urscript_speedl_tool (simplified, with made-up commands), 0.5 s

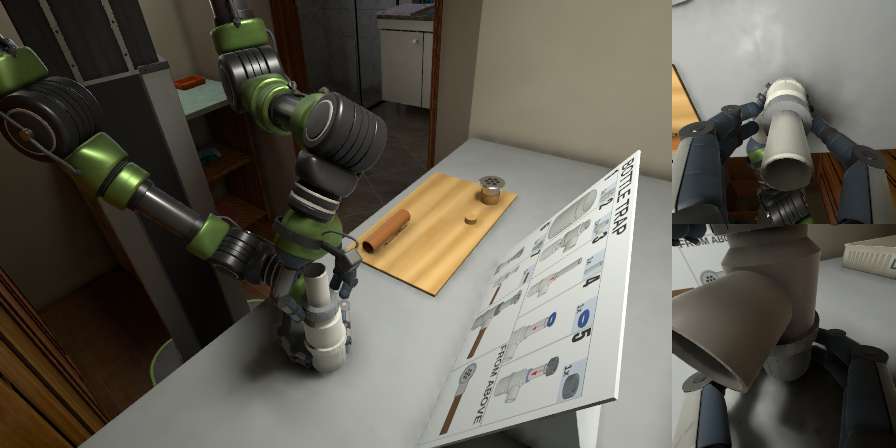R -67 517 388, 43 31 -85, -89 0 -45, 49, tips 0 -33 145, 12 33 146, -12 34 146. L -64 410 387, 0 100 0, -78 0 -63, 55, tips 0 37 145, 12 -35 147, -12 -35 146. Base. Camera 544, -6 59 81, 100 10 0

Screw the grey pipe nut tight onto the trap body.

right: speedl(in_tool([0.000, 0.000, 0.000, 0.00, 0.00, 0.00]), a=5)
right: rq_move(185)
right: set_thumb([0.000, 0.000, 0.000])
right: set_index([0.000, 0.000, 0.000])
right: set_middle([0.000, 0.000, 0.000])
left: speedl(in_tool([0.002, 0.007, -0.003, 0.00, 0.00, 0.23]), a=5)
left: rq_move(156)
left: set_thumb([0.000, 0.007, 0.000])
left: set_index([0.000, 0.001, 0.000])
left: set_middle([0.000, 0.010, 0.000])
set_base([0.000, 0.000, 0.000])
